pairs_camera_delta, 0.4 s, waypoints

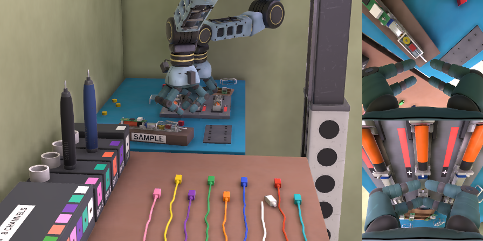R 53 -67 1896, 2 88 48, -99 -3 10, 5, tips 19 -10 108, 19 11 108, -19 6 108, -19 -6 108. L 3 -14 1557, 1 95 30, 82 -17 54, 22, tips 19 19 109, 19 -19 109, -19 -19 109, -19 19 109. Base. Camera 526, 0 -95 -30

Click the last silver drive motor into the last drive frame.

R: position x=+0 y=+0 z=+0 rotation rx=+0.2 ry=+0.0 rz=+0.1 grip=+5 thumb thumb_x=+0 thumb_y=-3 thumb_z=+0 index index_x=+0 index_y=+3 index_z=+0 middle middle_x=+0 middle_y=+3 middle_z=+0 ring ring_x=+0 ring_y=-3 ring_z=+0 | L: position x=+0 y=+1 z=+0 rotation rx=-0.2 ry=+0.3 rz=+0.3 grip=-1 thumb thumb_x=+0 thumb_y=+1 thumb_z=+0 index index_x=+0 index_y=+0 index_z=+0 middle middle_x=+0 middle_y=+0 middle_z=+0 ring ring_x=+0 ring_y=+0 ring_z=+0 | base forward=+0 left=+0 turn_left=+0.0
